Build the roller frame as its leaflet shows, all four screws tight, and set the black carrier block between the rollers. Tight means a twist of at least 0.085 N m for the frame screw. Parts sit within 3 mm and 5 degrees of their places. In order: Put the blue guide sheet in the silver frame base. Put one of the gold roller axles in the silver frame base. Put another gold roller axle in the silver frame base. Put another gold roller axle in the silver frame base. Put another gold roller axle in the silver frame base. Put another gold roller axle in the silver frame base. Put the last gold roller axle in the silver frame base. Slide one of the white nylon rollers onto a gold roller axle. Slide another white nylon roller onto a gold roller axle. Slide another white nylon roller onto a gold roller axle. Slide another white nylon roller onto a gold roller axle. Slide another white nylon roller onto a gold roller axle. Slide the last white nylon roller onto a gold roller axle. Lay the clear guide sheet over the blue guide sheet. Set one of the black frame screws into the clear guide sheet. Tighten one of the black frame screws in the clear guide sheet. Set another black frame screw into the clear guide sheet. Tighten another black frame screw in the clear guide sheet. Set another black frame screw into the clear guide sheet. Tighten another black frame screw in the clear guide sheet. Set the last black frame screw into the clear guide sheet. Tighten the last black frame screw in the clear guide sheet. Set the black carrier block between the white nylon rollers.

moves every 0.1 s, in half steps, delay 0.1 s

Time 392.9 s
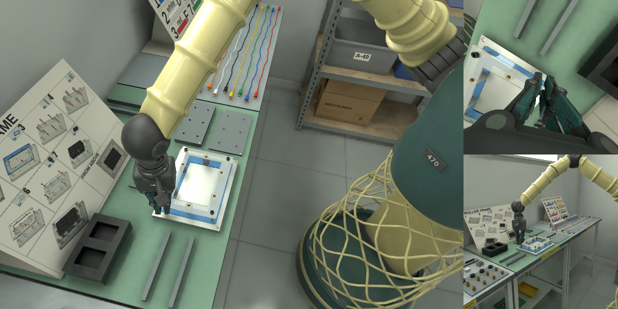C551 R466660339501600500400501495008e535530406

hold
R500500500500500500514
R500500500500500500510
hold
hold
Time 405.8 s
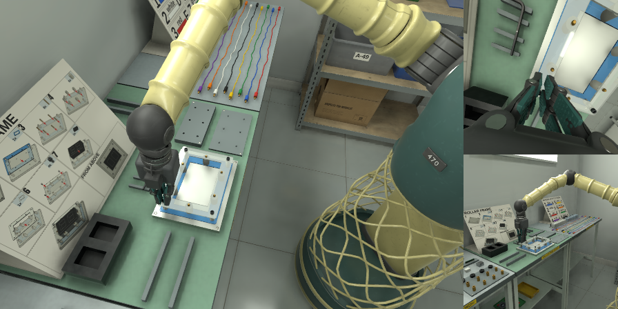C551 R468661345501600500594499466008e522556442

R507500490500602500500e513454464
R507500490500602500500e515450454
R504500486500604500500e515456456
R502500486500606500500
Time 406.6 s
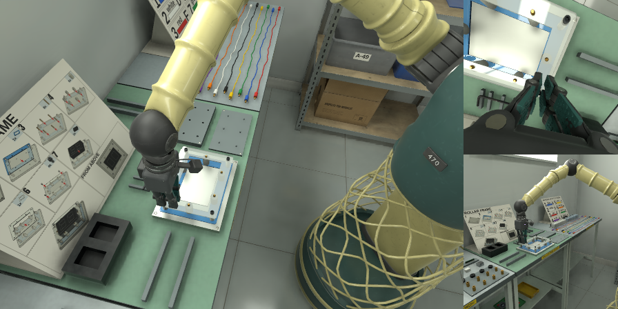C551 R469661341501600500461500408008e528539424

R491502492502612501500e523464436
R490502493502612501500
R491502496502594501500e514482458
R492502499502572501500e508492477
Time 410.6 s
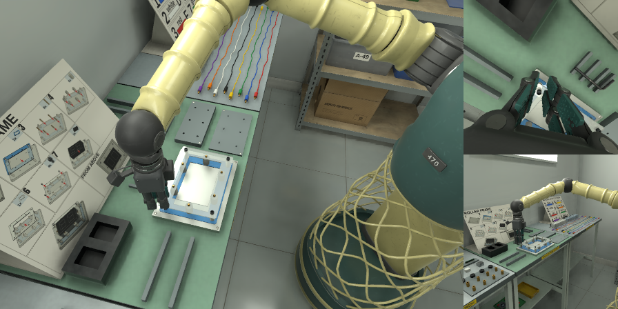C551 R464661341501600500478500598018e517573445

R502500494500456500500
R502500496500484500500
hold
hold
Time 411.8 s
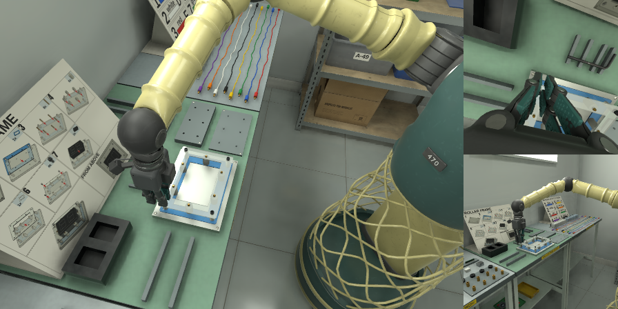C551 R464661344501600500541500591008e518569446

R508500506502600501500
R509500504503602499500
R510500502501602498500
R511500500500602500500e509466489
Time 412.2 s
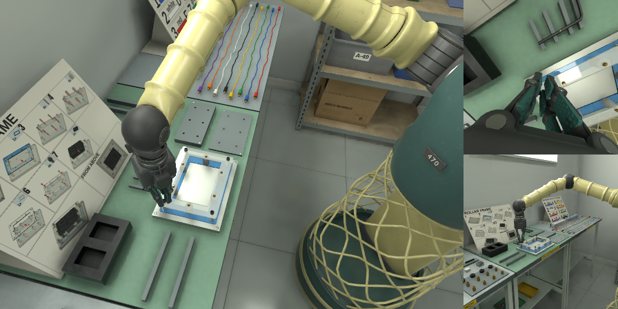C551 R465661345501600500593499536008e520564445

R512500498500602500500
R511500496501602498500
R509500493501602498500
R508500491500600500500
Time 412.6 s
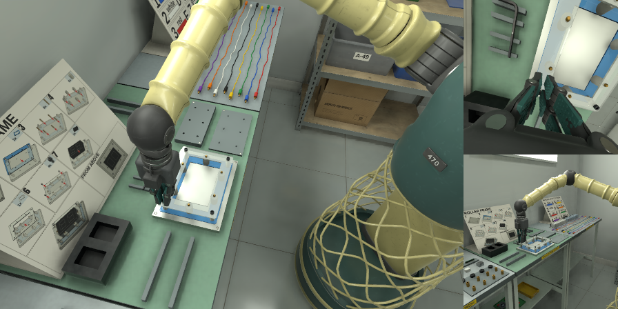C551 R468661345501600500591499459008e522556442

R507500488502602501500e513456464
R506500487502604501500e516450457
R504500486500604500500e516456459
R501500487500606500500e516460459
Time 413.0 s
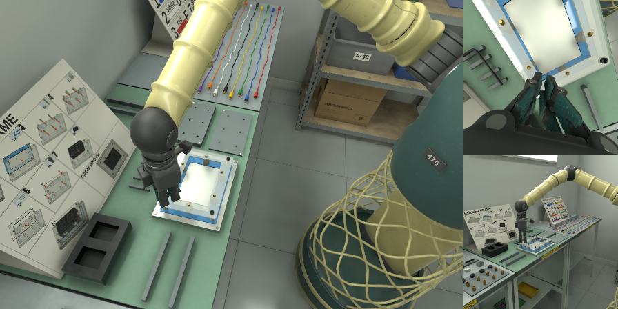C551 R469661344501600500544500410008e524549436

R499500487500606500500
R497500486502608501500
R495500487502608501500
R494500489502610501500
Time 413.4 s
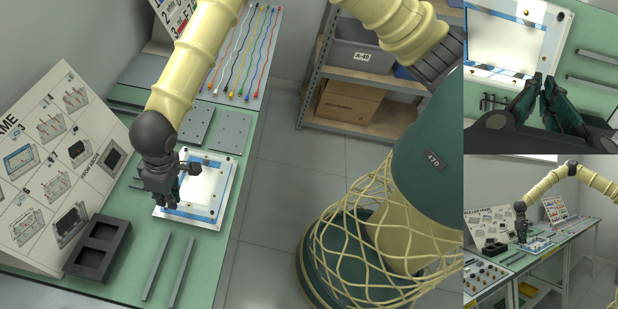C551 R469661341501600500454501411008e528539424

R491500490502612501500e522464440
R490500493502608501500e523466438
R492500494502588501500e517478455
R494500498502564501500e509490475
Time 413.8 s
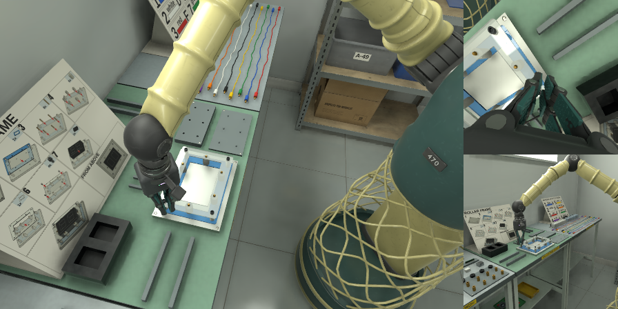C551 R467661339502600500406501465008e531534414

R496500498502534501500
hold
hold
R501498498499500502514
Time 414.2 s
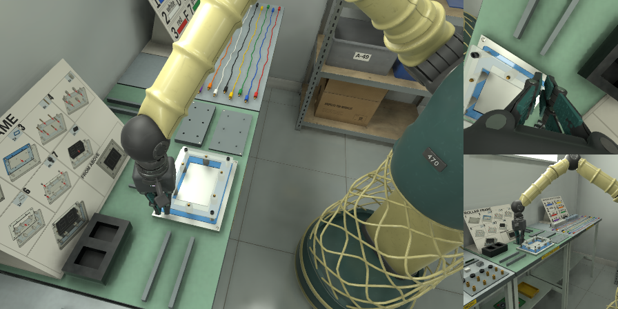C551 R466661339501600500400501495008e532533411

R501498498499500502510
hold
hold
R502502501500492500500
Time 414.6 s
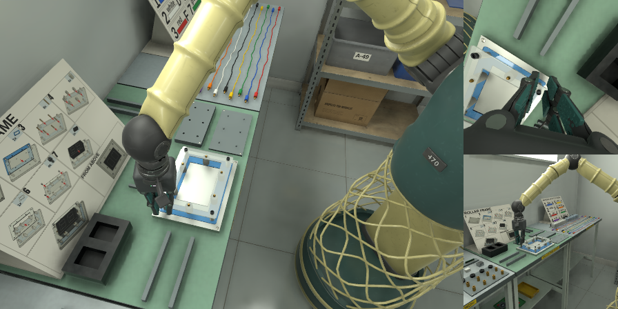C551 R467661339500600500400500495018e533532411

R504500502500470500500
R506498502498444499500
R509500504498416499500
R510500507500398500500
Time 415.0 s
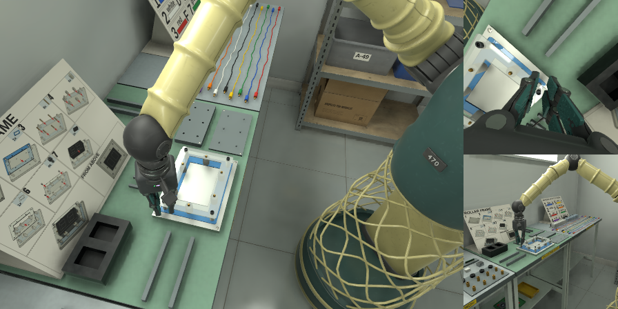C551 R467661339501600500407501464018e530536418

R508500506500390500500
R506500507498388499500
R504500511498390499500
R503500512500392500500e486532542
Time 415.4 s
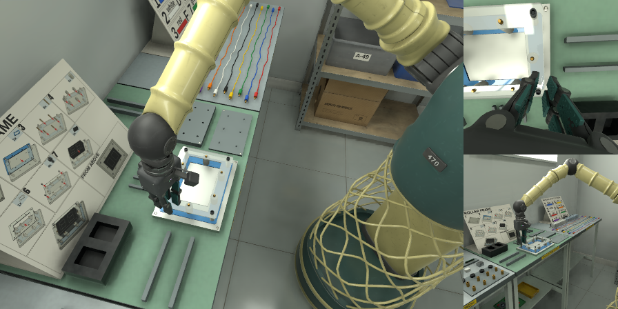C551 R469661341501600500465500406018e526544430

R500500509500394500500e489530536
R500500509498394499500e488536538
R496500509498394499500
R494500508498396499500
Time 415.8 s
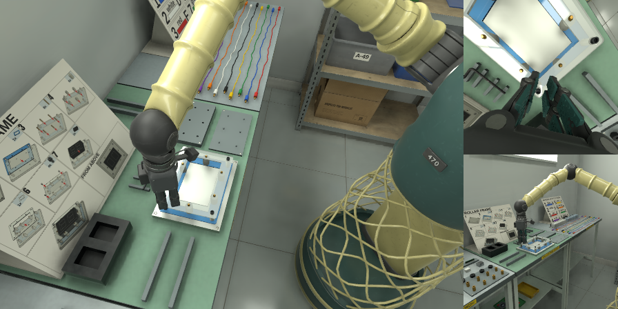C551 R469661343501600500545500411018e523551438

R493500506500398500500
R492500503500398500500
R492500503498398499500
R490500502498400499500
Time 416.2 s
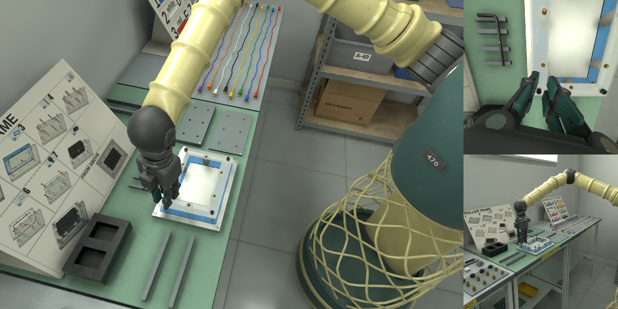C551 R467661345501600500595499469018e521559443

R488500502499398502500
R490500498499398502500
R492500494500398500500
R494500493500398500500
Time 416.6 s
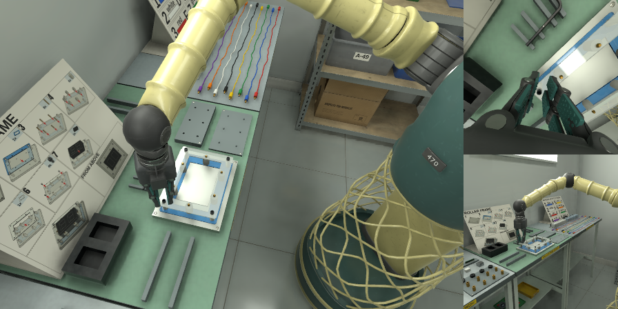C551 R465661345501600500589500546018e519566445

R492500492500398500500
R495500491500398500500
R498500490500398500500
R498500488500398500500
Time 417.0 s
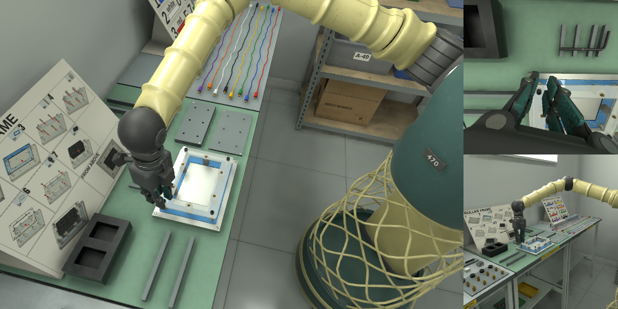C551 R464661343501600500530500595018e517571445

R500500489498398499500
R502500490498408499500
R503502493500424500500
R505500493499448502482
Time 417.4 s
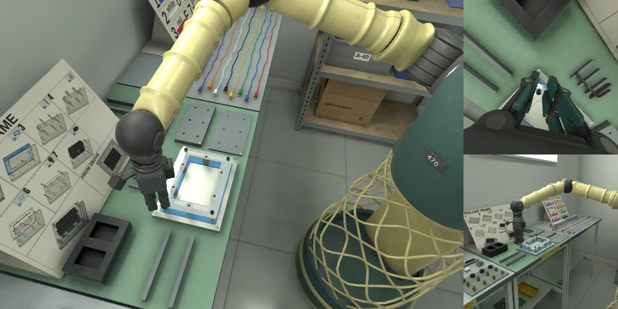C551 R464661341501600500466501594018e517574445

R503498497499478502500
hold
R500500500
hold
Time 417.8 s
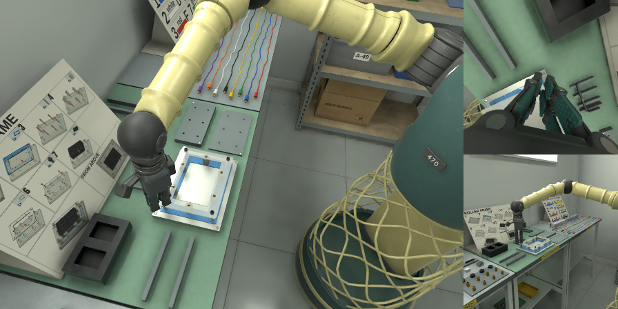C551 R464661341501600500445501583008e516575445

hold
R500500500500514500500
R498500504500538500500
R498500506501564498500
R499500508501586498500
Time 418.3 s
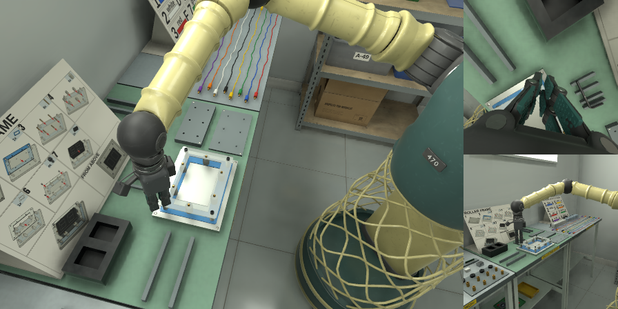C551 R464661341501600499463501593008e517574445

R500500509502598501500
R502500510502600501500
R503500508502600501500
R506500507503600499500
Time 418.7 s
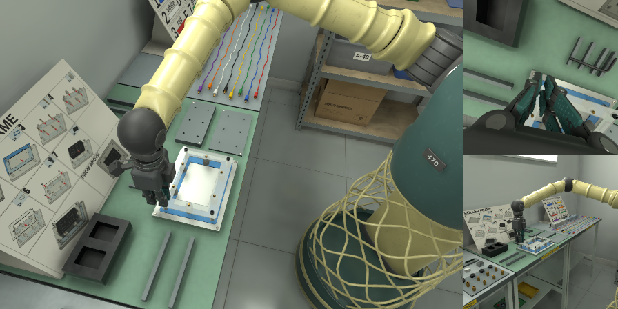C551 R464661343501600499536500593008e518569446

R508500506501600498500
R509500504500600500500
R509500504500600500500
R511500500501600498500e507468488
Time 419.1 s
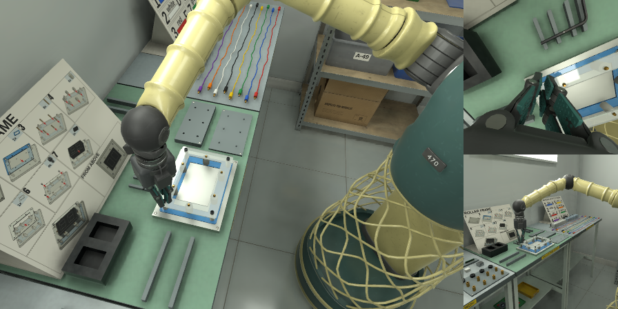C551 R465661345501600500586500551008e519566446

R512500498501602498500
R511500496503600499500
R509500493503600499500
R509500493500600500500
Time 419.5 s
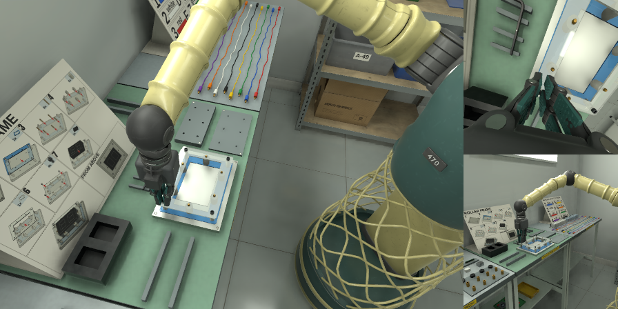C551 R467661345501600500594499467008e521557442

R508500491500600500500
R507500490500602500500
R506500487500602500500
R503500488502600501500
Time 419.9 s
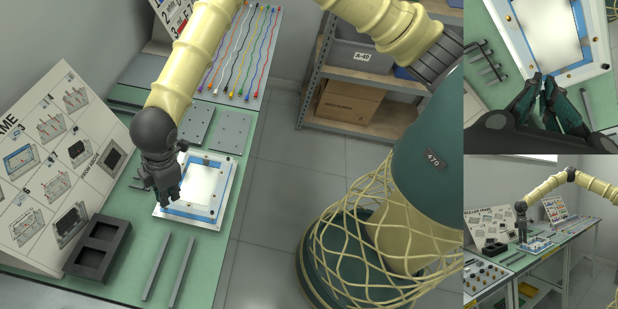C551 R469661344501600500552499415008e523552438

R500500489500586500500
R500500491500566500500e510474472
R501500494500536500500
hold
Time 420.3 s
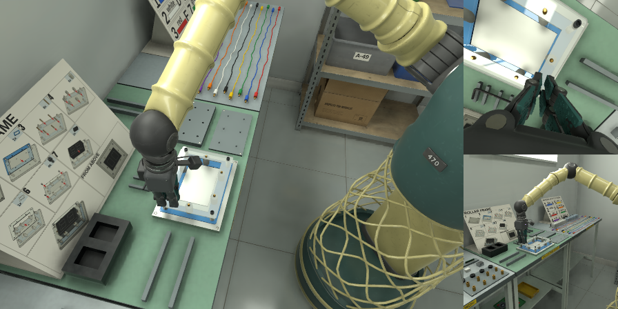C551 R469661342501600500490500401008e525546432

hold
R499500497500514500500
R500500496500530500500
R500500496500536500500
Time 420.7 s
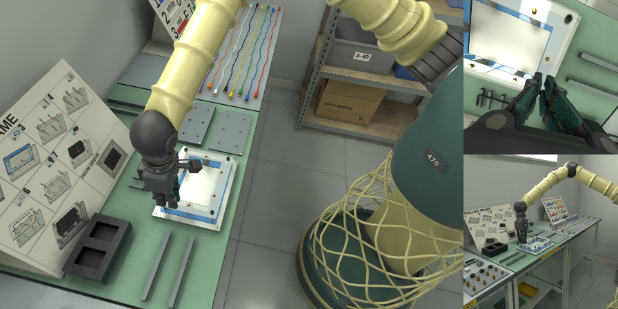C551 R469661342501600500477500403008e526544430

R498500495500536500500
R498500495500536500500
R498500495502536501500
R498500495502536501500
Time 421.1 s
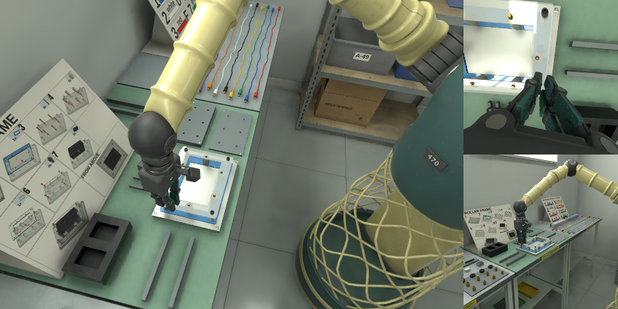C551 R469661341501600500450500413008e527541426

R498500495500536500500
R498500495500536500500
R497500497500534500500
R500500500500490500500
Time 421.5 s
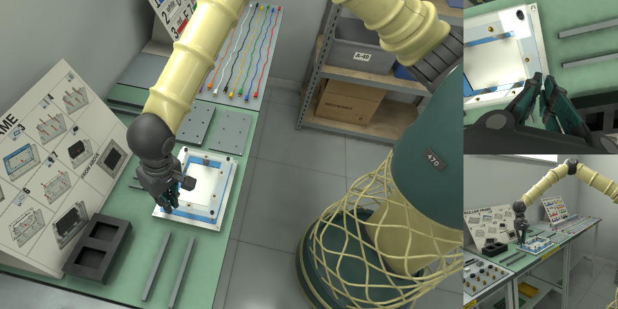C551 R468661340501600500429501430008e528539423

R502500501
hold
hold
hold
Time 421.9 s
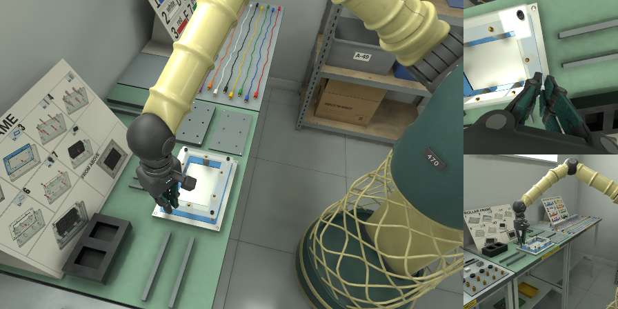C551 R469661340501600500434501425008e527540424

R499500497499516502500
R497500497499530502500
R497500497500536500500
R497500497500536500500
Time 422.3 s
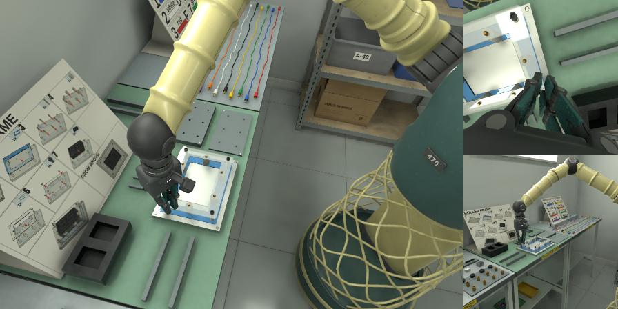C551 R468661340501600500424500435008e528539422

R497500497500536500500
R497500497502534501500
R499500497502522501500
hold
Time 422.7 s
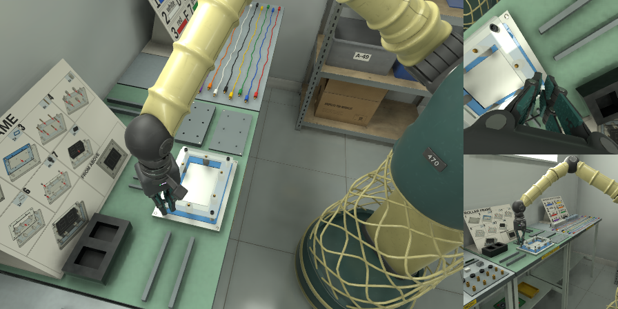C551 R468661339501600500410501457008e530537418

R500500500
hold
R500500500500500500514
R500500500500500500512
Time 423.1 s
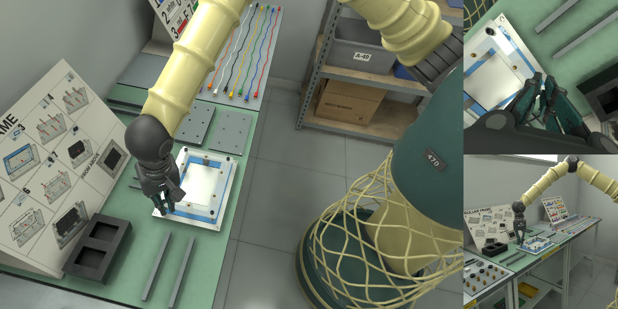C551 R468661339501600500409501458012e530537418

hold
hold
hold
hold
R503500499500488500497
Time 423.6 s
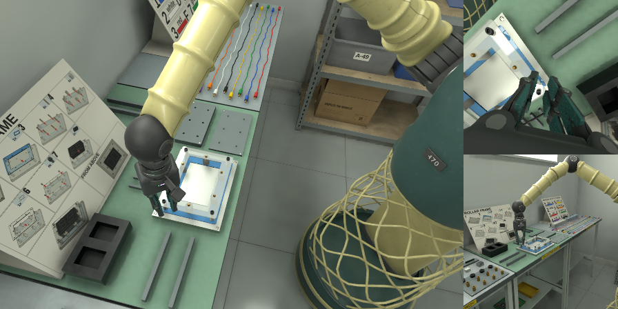C551 R468661339501600500409501458021e530537418

R504500500500478500500
R504500502500474500500
R502498501498472499500
R502498501498472499500
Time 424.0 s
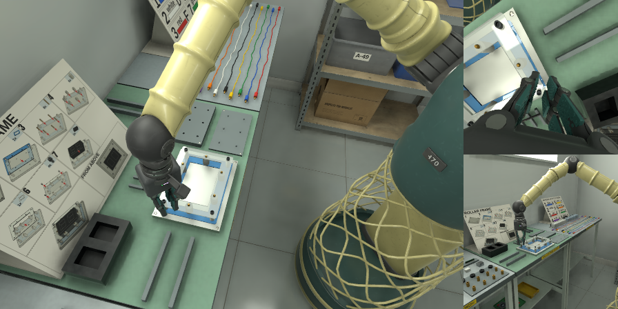C551 R468661340501600500419501441018e528538421

R502498501500476500500
R502500501500486500500
hold
hold
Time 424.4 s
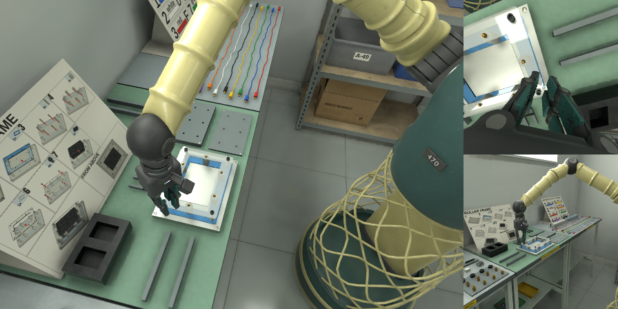C551 R469661340501600500426501432017e528540423

R500498500500500500482
hold
hold
hold
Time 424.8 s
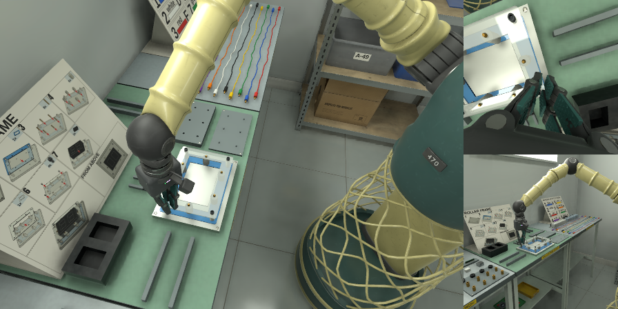C551 R468661340501600500426501432008e528539423

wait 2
R501500498499506502500
R501500498499512502500
R501500498500510500500
hold
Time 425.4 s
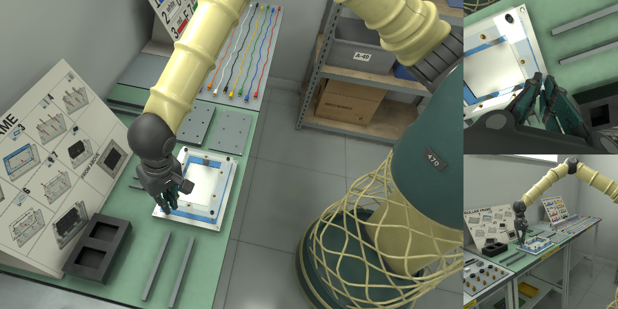C551 R468661340500600499423500436008e528539423

hold
R501500498500500500514
R501500498500500500513
hold
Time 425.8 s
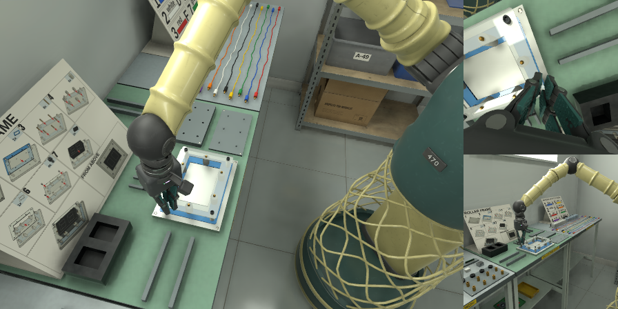C551 R468661340501600500423500437014e528539422

hold
hold
hold
R500484500
R496472498500496500515
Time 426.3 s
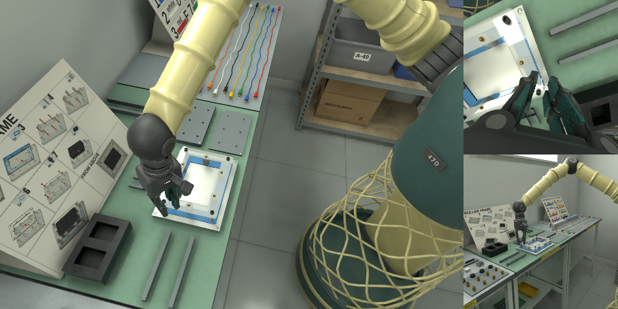C551 R468660340501600500423500437021e529538423

R487470490500474500500
R474478480500448500500
R466490477500424500500
R466498477500406500500
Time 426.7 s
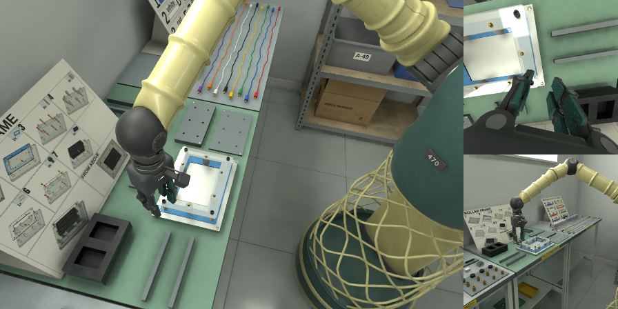C551 R463655336501600500451500413036e526543424

R468500478500400500500
R469500476500402500500
R469500476499402502500
R468500478497402501500
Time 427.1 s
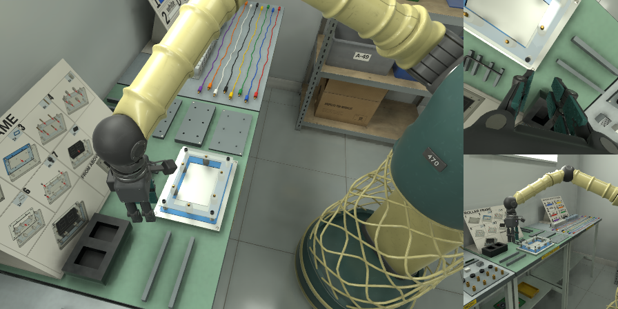C551 R456655331501600500525500403036e521554423

R468500479498404499500
R468500479500404500500
R471500476499406502500
R473500477497406501500
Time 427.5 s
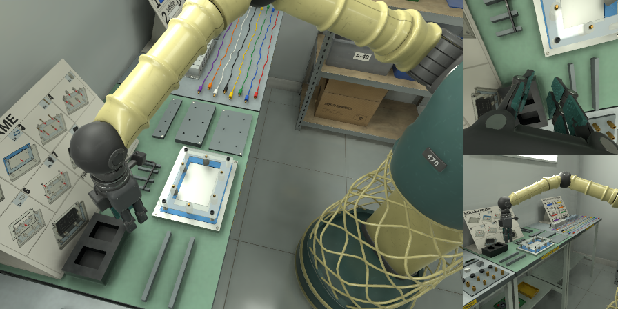C551 R450655327501600500578499438036e518562421

R470500478499406502500
R470500478499408502500
R471500476500406500500
R470500478500406500500
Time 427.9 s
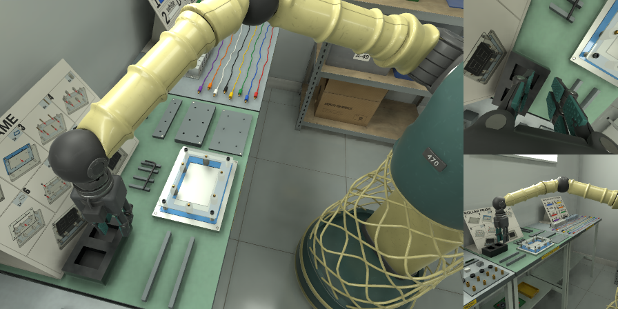C551 R443655322501600500600499505036e515571416

R470500478499410502500
R472500479499410502500
R472504479499410502500
R473508477498410499500
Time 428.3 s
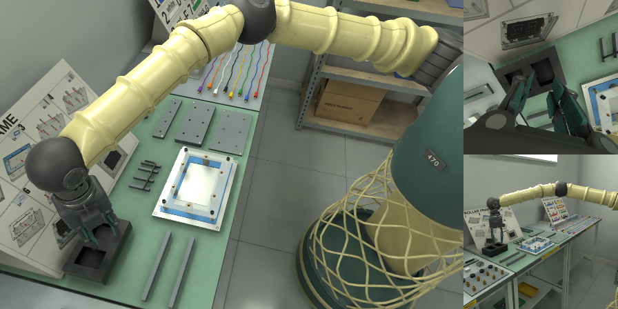C551 R436655317501600500566500575036e514580407

R480516485500420500500
R492520494499434502500
R498514499499460502500
hold
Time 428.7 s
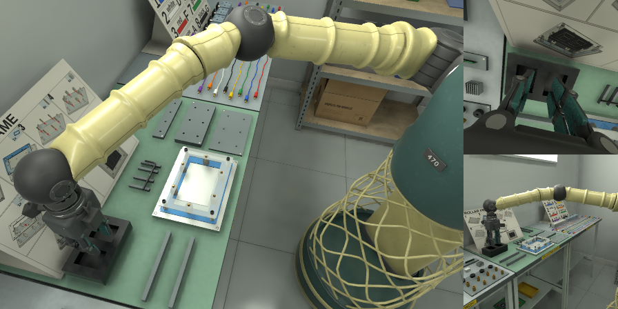C551 R433659315501600500524500597036e513585403

hold
R501500498500500500500
hold
R502502501
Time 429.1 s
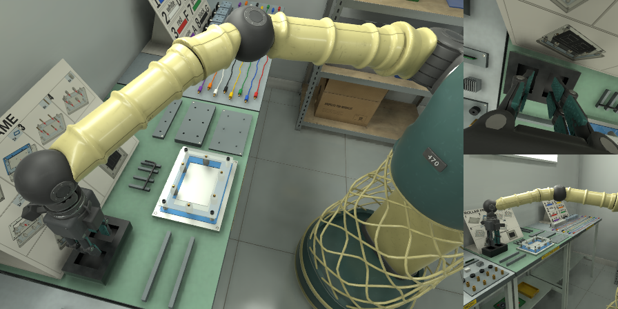C551 R433659315501600500523500597036e513585403

R503510499
R503520497
R503530499
R500532500
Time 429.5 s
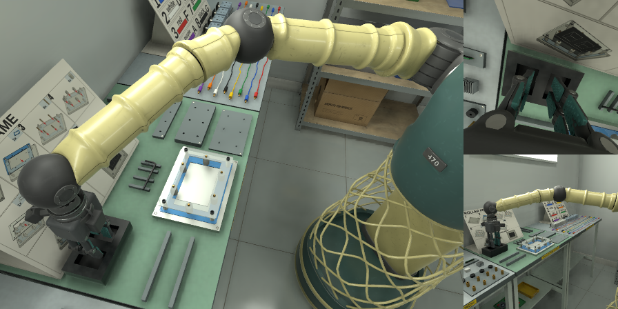C551 R433663315501600500523500597036e513587403

R500524500
R501514498
hold
hold
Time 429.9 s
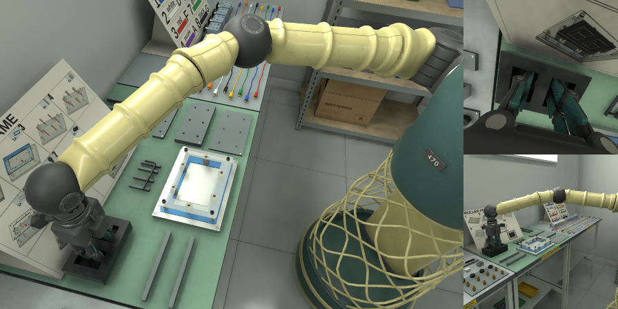C551 R433667315501600500523500597036e513589402

R502498501500500500478
hold
hold
hold
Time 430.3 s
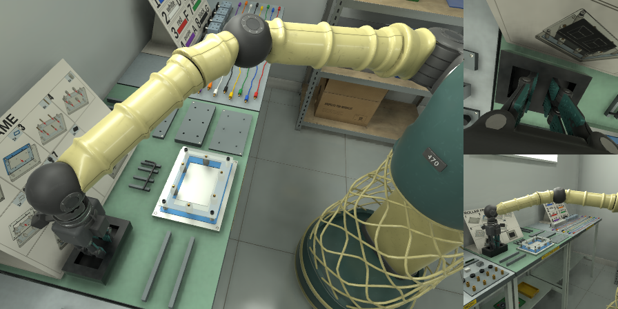C551 R434667315501600500523500597022e513589403

hold
R500500500500500500491
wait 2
R500486500
R500470500
R501442498
R506424502
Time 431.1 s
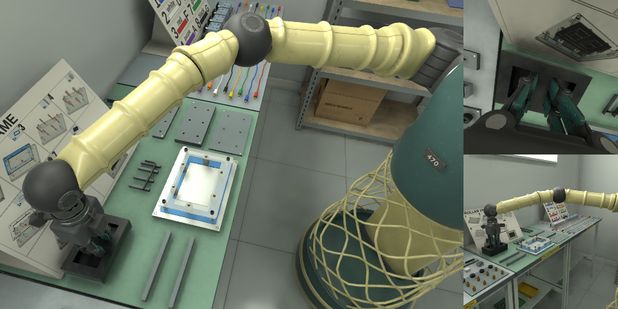C551 R433663315501600500523500597022e513586403

R526430520
R546450540e503444573
R562474558500500500500
R572490564
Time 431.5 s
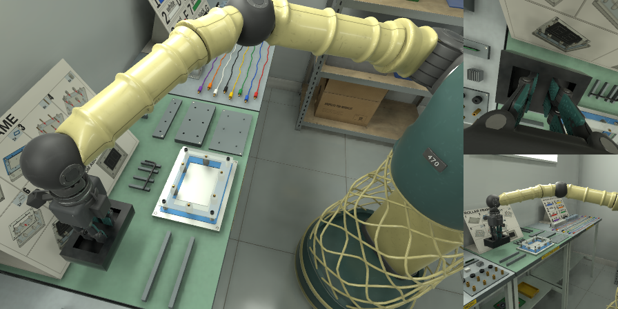C551 R439651319500600500523500597022e514578412

R576500566
R577498564
R579498565
R578498567
